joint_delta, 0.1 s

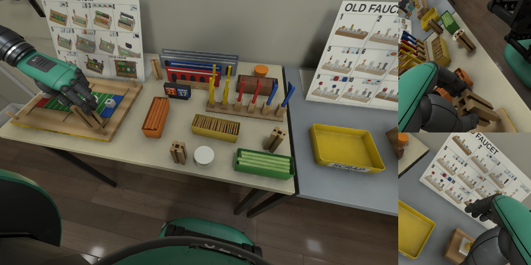R joints 110 104 -74 123 -89 79 -161, 402 -413 285, 0 0 -100, 100 2 0, 96, tips 15 -12 123, 21 106 124, 4 106 125, -13 107 122, -28 104 102. L joints -34 80 48 103 122 -93 -82, 356 403 149, 0 -2 -100, 3 100 -2, 27, tips 17 -29 125, 23 -72 128, 4 -70 129, -10 -40 66, -21 -39 60. Torso joints 223. Base. Head 13 48. Camera 139 17 461, 54 15 -83, 22 -97 -3

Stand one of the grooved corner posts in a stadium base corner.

R500501500500500500499500 L498502484484516501460485t500490498i499503499m500506498r500500501l500500500
